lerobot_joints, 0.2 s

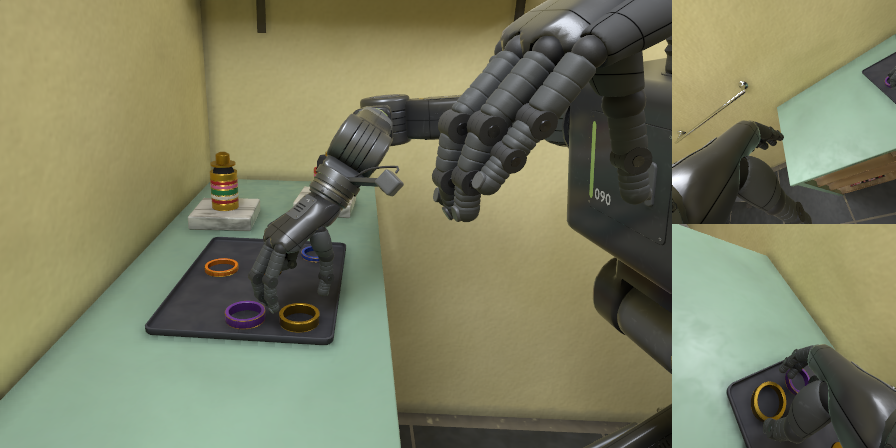R joints 89 37 -84 111 53 -69 57, 522 -58 831, 0 3 -100, 92 38 1, 64, tips 15 7 124, 24 87 126, 6 86 125, -10 41 66, -22 39 59. L joints 10 116 35 122 106 -75 45, 396 302 1092, 0 0 -100, -100 0 0, 96, tips 15 12 123, 21 -106 124, 4 -106 125, -13 -107 122, -28 -104 102. Torso joints 185. Base. Camera 562 578 1179, -13 -92 -36, -99 13 2
{"right_j1.pos": 89.3, "right_j2.pos": 36.8, "right_j3.pos": -84.0, "right_j4.pos": 111.0, "right_j5.pos": 52.9, "right_j6.pos": -68.8, "right_j7.pos": 56.7, "right_grip.pos": 67, "right_thumb_x.pos": 14.8, "right_thumb_y.pos": 6.9, "right_thumb_z.pos": 124.5, "right_index_x.pos": 24.0, "right_index_y.pos": 86.6, "right_index_z.pos": 125.6, "right_middle_x.pos": 6.2, "right_middle_y.pos": 86.1, "right_middle_z.pos": 125.1, "right_ring_x.pos": -10.1, "right_ring_y.pos": 40.6, "right_ring_z.pos": 65.5, "right_little_x.pos": -21.5, "right_little_y.pos": 39.1, "right_little_z.pos": 59.3, "left_j1.pos": 9.6, "left_j2.pos": 116.5, "left_j3.pos": 34.6, "left_j4.pos": 121.7, "left_j5.pos": 105.8, "left_j6.pos": -75.0, "left_j7.pos": 45.2, "left_grip.pos": 100, "left_thumb_x.pos": 15.1, "left_thumb_y.pos": 12.0, "left_thumb_z.pos": 123.1, "left_index_x.pos": 21.1, "left_index_y.pos": -105.6, "left_index_z.pos": 124.2, "left_middle_x.pos": 4.0, "left_middle_y.pos": -106.2, "left_middle_z.pos": 125.3, "left_ring_x.pos": -12.6, "left_ring_y.pos": -106.9, "left_ring_z.pos": 121.5, "left_little_x.pos": -28.1, "left_little_y.pos": -104.4, "left_little_z.pos": 102.2, "t1.pos": 185.3, "forward.pos": 0.0, "left.pos": 0.0, "turn_left.pos": 0.0}

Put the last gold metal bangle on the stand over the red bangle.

{"right_j1.pos": 89.2, "right_j2.pos": 37.2, "right_j3.pos": -84.0, "right_j4.pos": 111.4, "right_j5.pos": 52.9, "right_j6.pos": -68.8, "right_j7.pos": 56.7, "right_grip.pos": 67, "right_thumb_x.pos": 14.9, "right_thumb_y.pos": 6.6, "right_thumb_z.pos": 124.4, "right_index_x.pos": 24.0, "right_index_y.pos": 86.8, "right_index_z.pos": 125.6, "right_middle_x.pos": 6.1, "right_middle_y.pos": 86.2, "right_middle_z.pos": 125.1, "right_ring_x.pos": -10.1, "right_ring_y.pos": 40.7, "right_ring_z.pos": 65.1, "right_little_x.pos": -20.7, "right_little_y.pos": 39.0, "right_little_z.pos": 58.7, "left_j1.pos": 9.6, "left_j2.pos": 116.5, "left_j3.pos": 34.6, "left_j4.pos": 121.7, "left_j5.pos": 105.8, "left_j6.pos": -75.1, "left_j7.pos": 45.3, "left_grip.pos": 100, "left_thumb_x.pos": 15.0, "left_thumb_y.pos": 12.0, "left_thumb_z.pos": 123.1, "left_index_x.pos": 21.1, "left_index_y.pos": -105.6, "left_index_z.pos": 124.2, "left_middle_x.pos": 4.0, "left_middle_y.pos": -106.2, "left_middle_z.pos": 125.3, "left_ring_x.pos": -12.6, "left_ring_y.pos": -106.9, "left_ring_z.pos": 121.5, "left_little_x.pos": -28.2, "left_little_y.pos": -104.4, "left_little_z.pos": 102.2, "t1.pos": 185.3, "forward.pos": 0.0, "left.pos": 0.0, "turn_left.pos": 0.0}
